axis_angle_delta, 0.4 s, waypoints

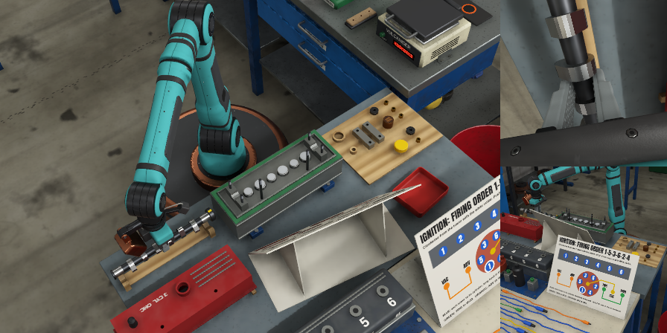R 469 -452 70, 0 0 -100, 100 -5 0, 21. Camera 1324 -680 1553, -49 31 -81, 61 79 -7

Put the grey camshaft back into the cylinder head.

position: 0.4 2.9 10.9; rotation: 0.34 -0.92 -0.20 0.1; gripper: 0.0
